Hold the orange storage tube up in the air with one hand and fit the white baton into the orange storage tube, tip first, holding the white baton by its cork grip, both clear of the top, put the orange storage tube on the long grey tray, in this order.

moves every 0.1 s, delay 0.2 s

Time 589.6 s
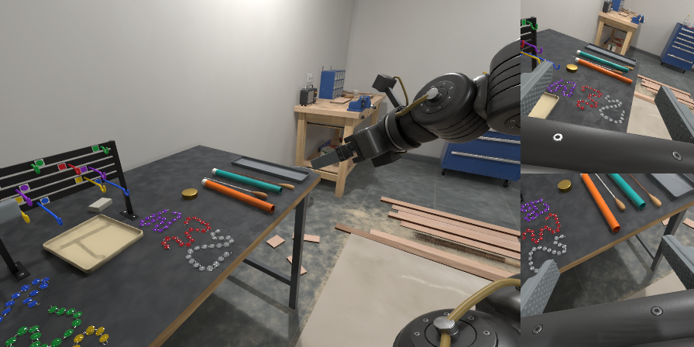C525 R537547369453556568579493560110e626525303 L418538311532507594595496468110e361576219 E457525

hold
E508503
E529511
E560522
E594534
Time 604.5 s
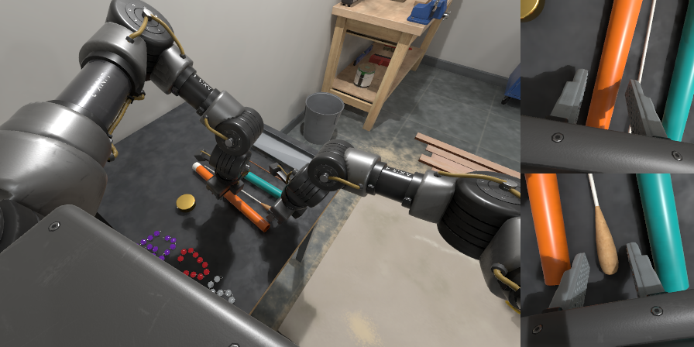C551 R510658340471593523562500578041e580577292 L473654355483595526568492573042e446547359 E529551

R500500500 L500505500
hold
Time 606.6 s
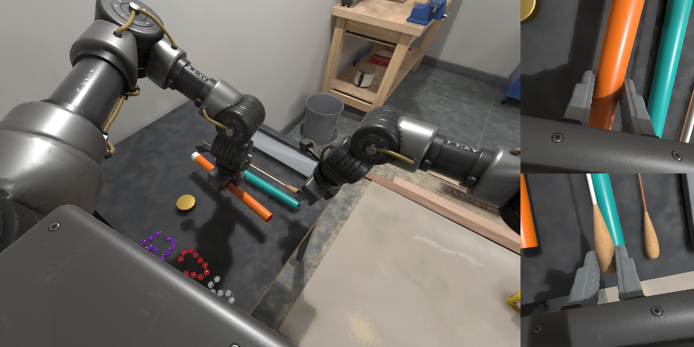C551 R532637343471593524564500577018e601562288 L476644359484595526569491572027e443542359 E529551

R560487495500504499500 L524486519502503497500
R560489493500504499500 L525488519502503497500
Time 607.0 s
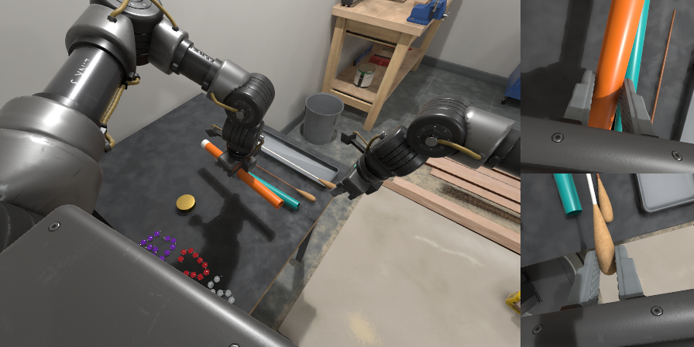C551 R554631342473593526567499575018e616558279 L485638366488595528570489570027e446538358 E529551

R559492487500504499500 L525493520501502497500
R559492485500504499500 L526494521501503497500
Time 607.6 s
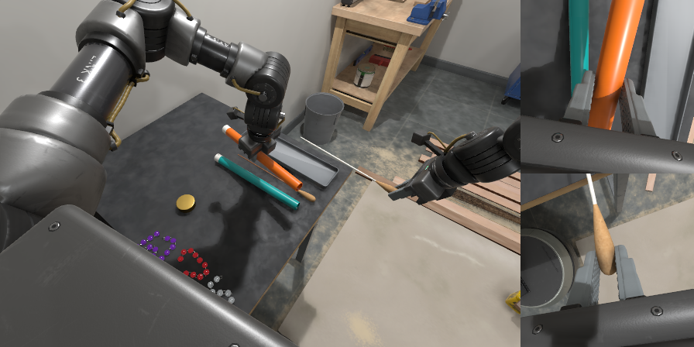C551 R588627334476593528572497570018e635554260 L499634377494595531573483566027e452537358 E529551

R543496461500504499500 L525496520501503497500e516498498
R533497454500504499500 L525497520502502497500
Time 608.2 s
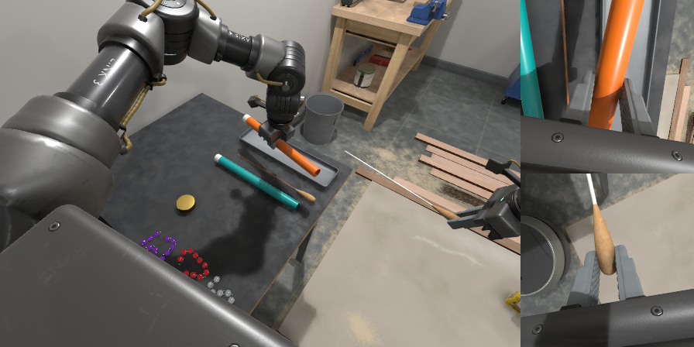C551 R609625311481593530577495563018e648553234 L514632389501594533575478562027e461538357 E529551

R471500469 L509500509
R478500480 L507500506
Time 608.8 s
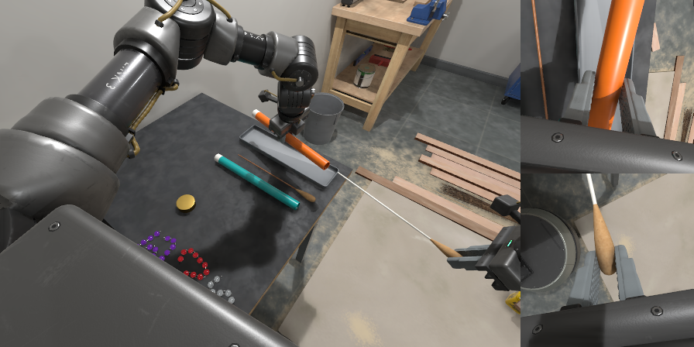C551 R598625294481593531578495562018e650553228 L519632393501594533575477562027e466539356 E529551

hold
hold
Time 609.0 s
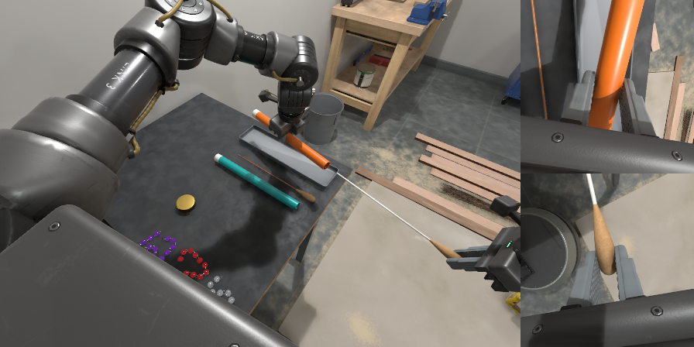C551 R598625294481593531578496562018e651553228 L519632393501594533575477562027e466539356 E529551

R495501506
R490501512
R485502520
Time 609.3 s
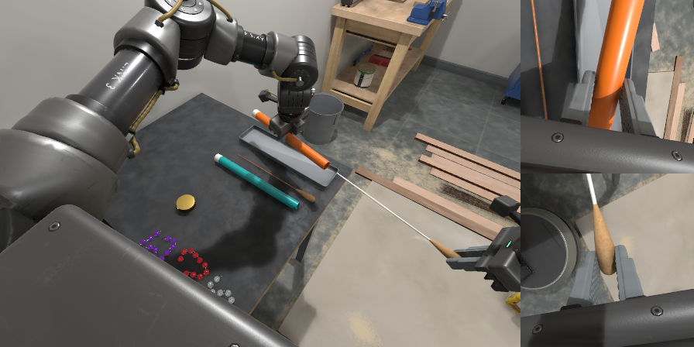C551 R597625295481593531578496562018e650553229 L519632393501594533575477562027e466539356 E529551

R481502526
R475502533
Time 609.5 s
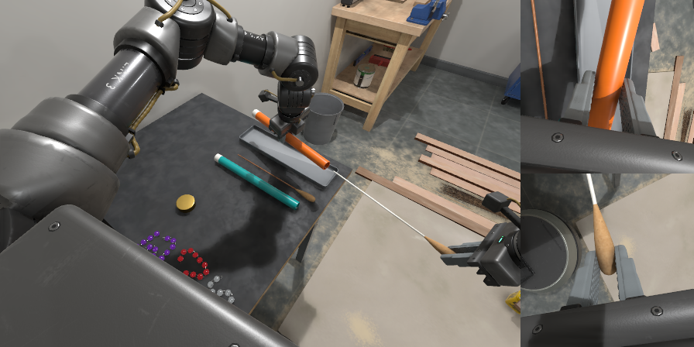C551 R594625298481593530578496562018e649554234 L519632393501594533575477562027e466539357 E529551

R470502537
R466502542e474500550 L500500500
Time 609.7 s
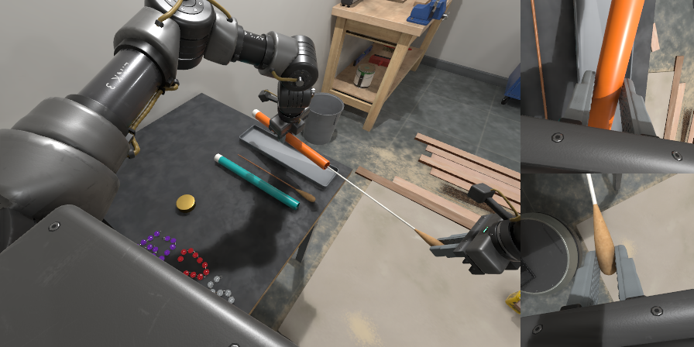C551 R590626304481593530578496563018e646554241 L519632393501594533575477562027e466539356 E529551

R465503544e471499549
R464502545
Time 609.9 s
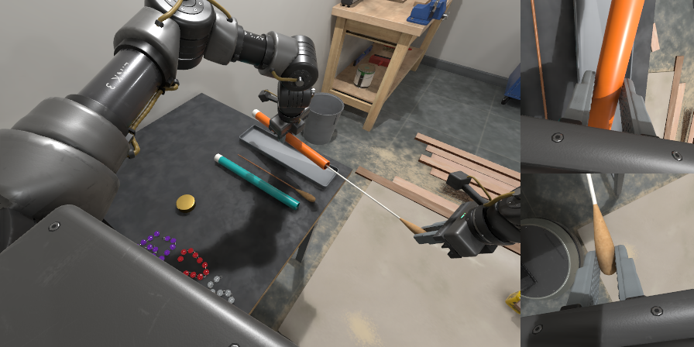C551 R584626312481593530578496563018e641554251 L519632393501594533575477562027e466539356 E529551

R464503545
R464502545
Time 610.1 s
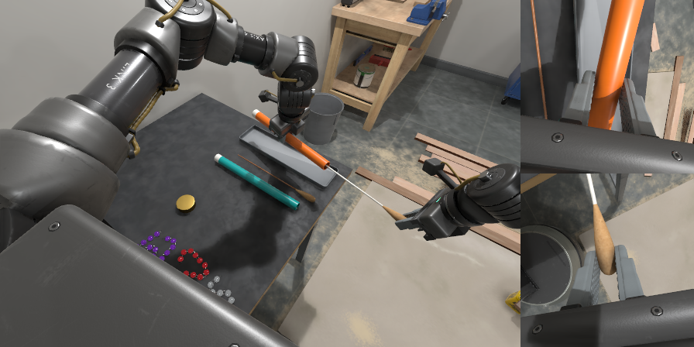C551 R579627318481593530578496563018e638554255 L519632393501594533575477562027e466539356 E529551

R464503545
R464502545
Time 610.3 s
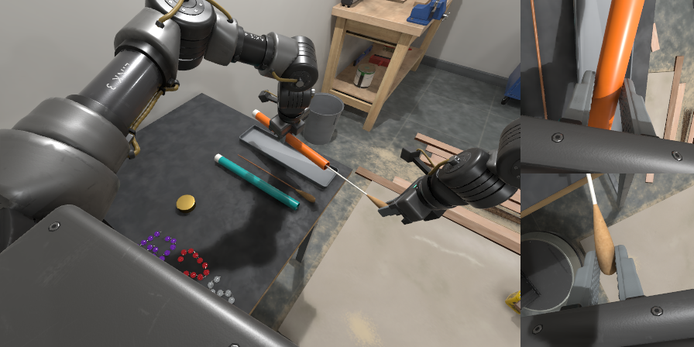C551 R570628329481593530578496563018e628555268 L519632393501594533575477562027e466539356 E529551

R464503545
R467502542
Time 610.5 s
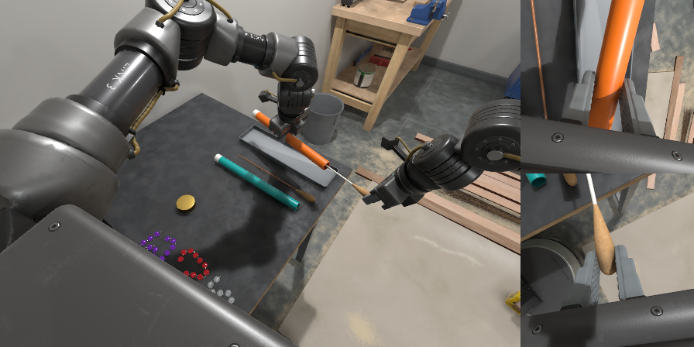C551 R563628338481593530578496563018e620555276 L519632393501594533575477562027e466539356 E529551

R470502537
R477501529
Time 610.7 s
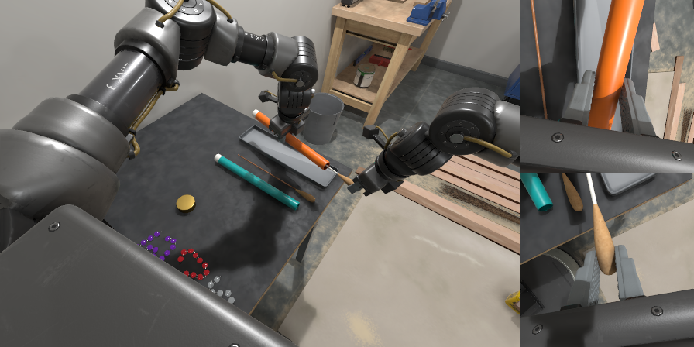C551 R558629344481594530578496563018e615555279 L519632393501594533575477562027e466539356 E529551

R482501523
R488500517
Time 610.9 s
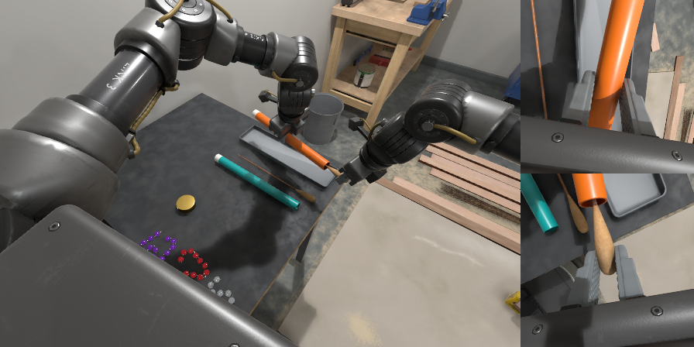C551 R551629352481593530578496563018e604555286 L519633393501594533575477562027e466539356 E529551

R491500512501500500512
R495500506
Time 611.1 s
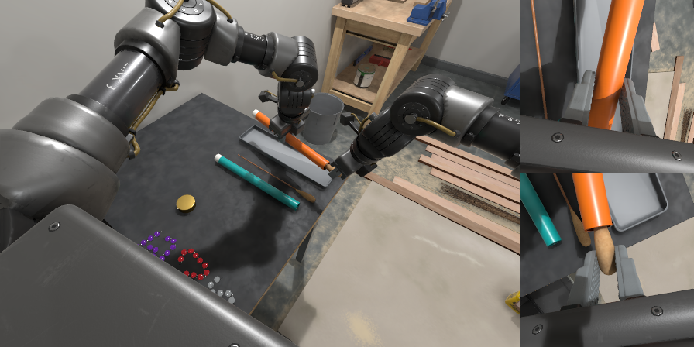C551 R548630356481593530578496563018e600555289 L519632393501594533575477562027e466539356 E529551

R498500502
R500500500500500500500
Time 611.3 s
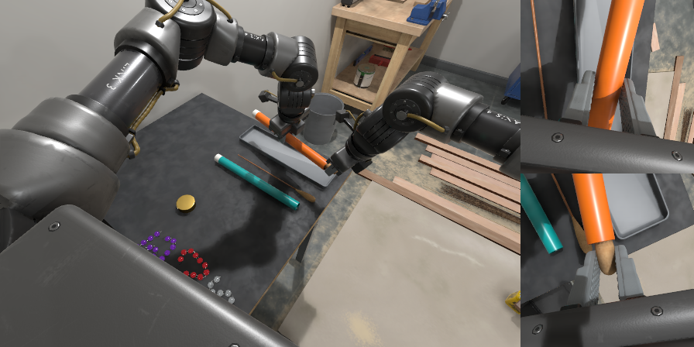C551 R547630358481593531578495563023e598555289 L519632393501594533575477562027e466539356 E529551

R502499498
R510499487
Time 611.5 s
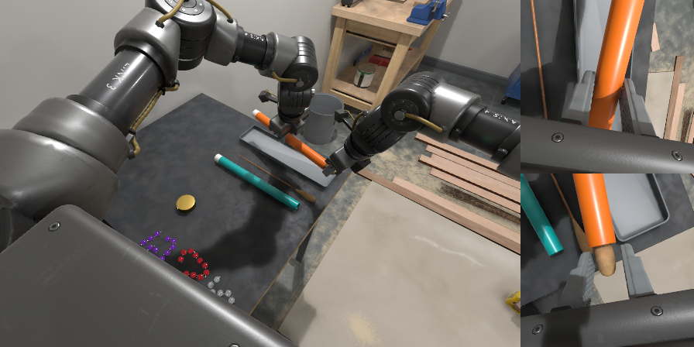C551 R547630358481593531578495562030e598555290 L519632393501594533575477562027e466539356 E529551

R518499478
R516500480
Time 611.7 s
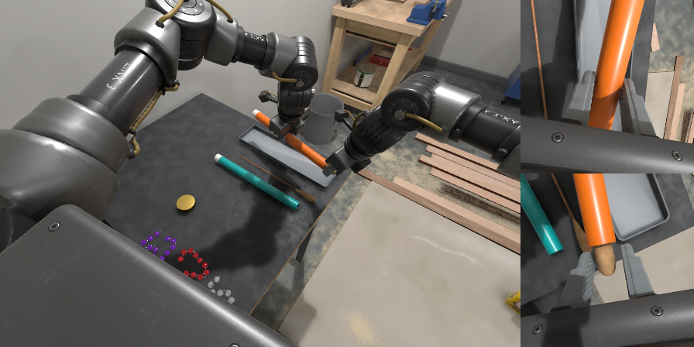C551 R548629356481593531578495563030e600555289 L519633393501594533575477562027e466539356 E529551

hold
hold
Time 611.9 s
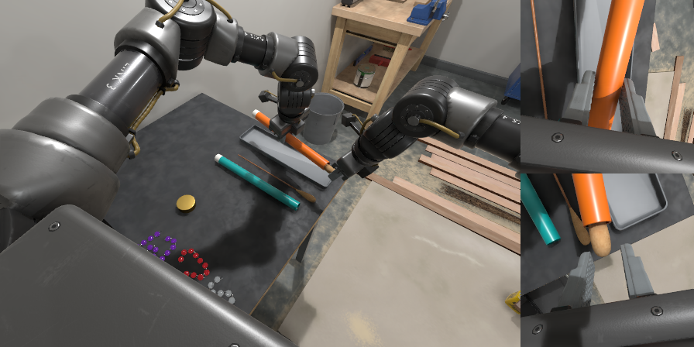C551 R551629353481593531578495562030e603555287 L519633393501594533575477562027e466539356 E529551

R499500500500500500470
hold
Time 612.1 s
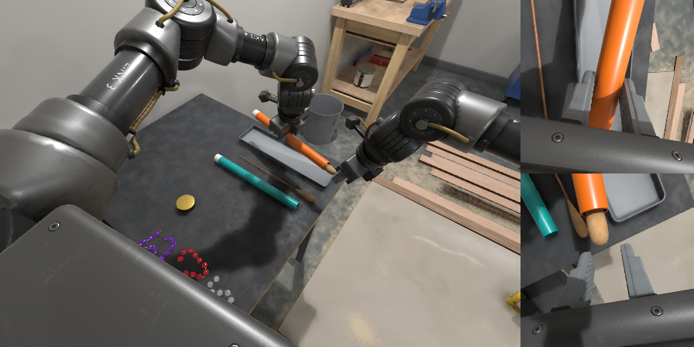C551 R552629352481593531578495562030e605556286 L519632393501594533575477562027e465539357 E529551

hold
hold
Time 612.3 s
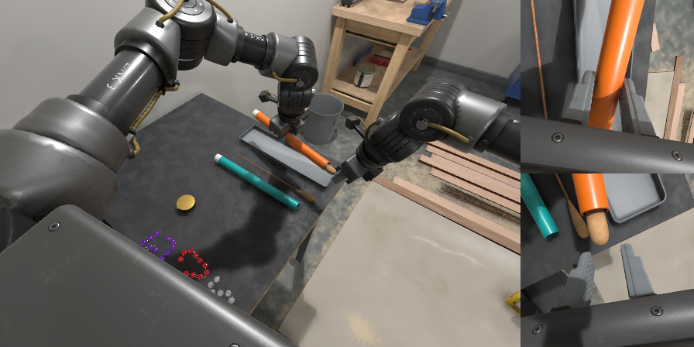C551 R552630351481593531578495562023e606556285 L519633393501594533575477562027e466539356 E529551

hold
hold
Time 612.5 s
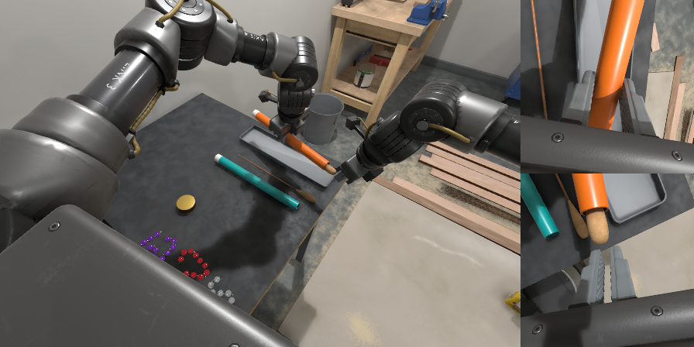C551 R552629351481593531578495562000e606556286 L519632393501594533575477562027e466539356 E529551

R498500502
R493500509
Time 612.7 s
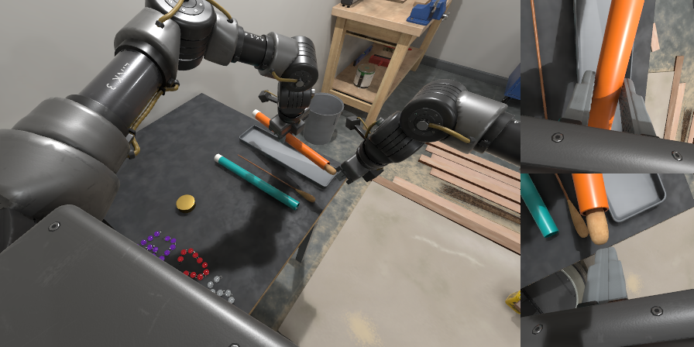C551 R552629351481593531578495562000e606556286 L519632393501594533575477562027e466539356 E529551

R487500516
R485501518
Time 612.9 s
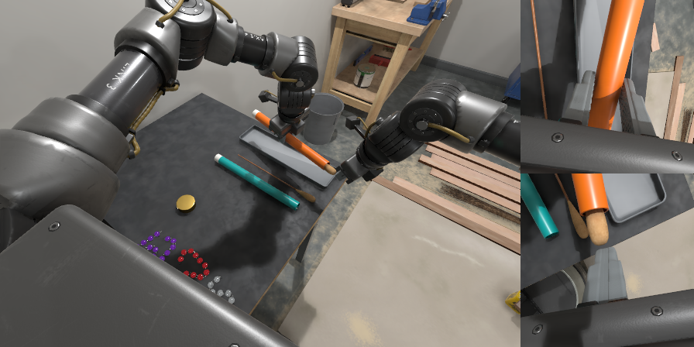C551 R552630353481593531578495562000e605556286 L519632393501594533575477562027e466539356 E529551

R487501516
R492501510
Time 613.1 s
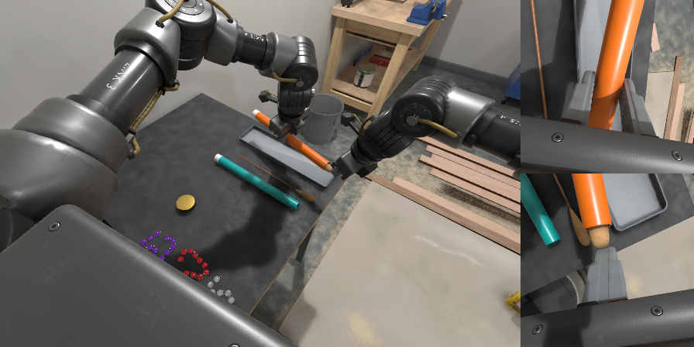C551 R549630355481593531578495562000e602556288 L519632393501594533575477562027e466539357 E529551

R497500504500500500500
R500499500
